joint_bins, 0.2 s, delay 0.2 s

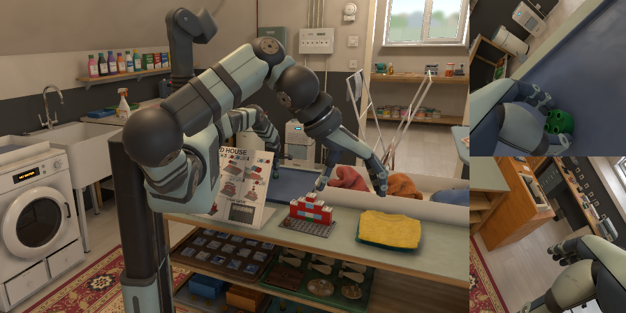R joints 170 59 50 103 84 -19 -53, 435 -355 442, 0 0 -100, 100 0 0, 81, tips 13 -10 103, 18 89 104, 3 90 105, -11 90 102. L joints 103 63 -12 52 15 -10 18, 296 784 24, -1 -1 -100, -1 -100 1, 36, tips 13 -15 105, 20 -63 106, 5 -64 105, -8 -34 55. Torso joints 795. Base. Camera 311 -975 701, -12 94 -31, 99 12 -2

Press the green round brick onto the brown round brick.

128 128 128 128 128 128 128 255 128 128 128 128 128 128 128 128 128 128 128 128 128 128 128 128 128 128 128 72 128 127 128 128 131 128 128 131 128 128 128 128 128 128 128 128
